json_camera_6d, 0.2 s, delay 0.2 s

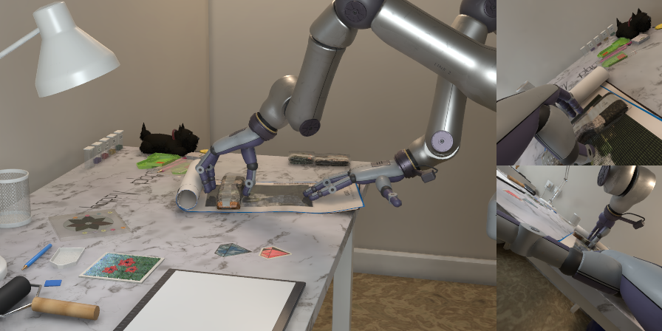R 224 112 1797, -35 90 27, -93 -35 -4, 106, tips 134 1 35, 32 150 116, 6 160 120, -21 151 116. L -42 47 1804, -9 95 29, 97 14 -18, 63, tips 16 -12 137, 26 -90 138, 6 -93 137, -15 -91 134. Camera 1284, 0 -96 -26
{"right": {"position": [0.224, 0.112, 1.797], "rotation": [-0.060, 0.267, -0.962, -0.935, -0.353, -0.039], "gripper": 0.106, "thumb": [0.134, 0.001, 0.035], "index": [0.032, 0.150, 0.116], "middle": [0.006, 0.160, 0.120], "ring": [-0.021, 0.151, 0.116]}, "left": {"position": [-0.042, 0.047, 1.804], "rotation": [0.210, -0.265, 0.941, 0.974, 0.141, -0.178], "gripper": 0.063, "thumb": [0.016, -0.012, 0.137], "index": [0.026, -0.090, 0.138], "middle": [0.006, -0.093, 0.137], "ring": [-0.015, -0.091, 0.134]}}

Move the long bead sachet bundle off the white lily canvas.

{"right": {"position": [0.225, 0.114, 1.798], "rotation": [-0.062, 0.267, -0.962, -0.939, -0.342, -0.035], "gripper": 0.106, "thumb": [0.134, 0.001, 0.035], "index": [0.033, 0.149, 0.117], "middle": [0.005, 0.158, 0.122], "ring": [-0.021, 0.151, 0.116]}, "left": {"position": [-0.042, 0.019, 1.796], "rotation": [0.210, -0.265, 0.941, 0.974, 0.141, -0.178], "gripper": 0.062, "thumb": [0.016, -0.012, 0.137], "index": [0.026, -0.091, 0.138], "middle": [0.005, -0.091, 0.138], "ring": [-0.016, -0.091, 0.134]}}
